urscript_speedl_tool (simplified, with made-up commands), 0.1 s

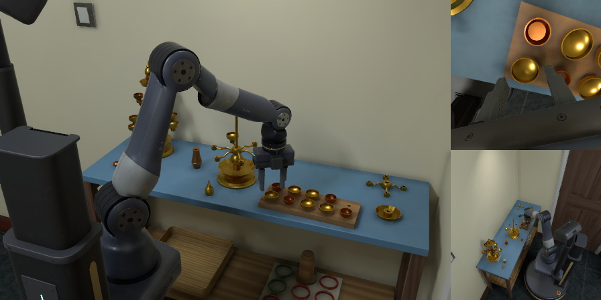R 129 707 1140, 0 100 0, 99 0 16, 50. Base. Camera 774, -1 46 89, 100 1 0

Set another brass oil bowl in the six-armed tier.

speedl(in_tool([-0.002, -0.006, 0.054, 0.00, 0.00, 0.00]), a=5)
rq_move(140)
set_base([0.000, 0.000, 0.00])
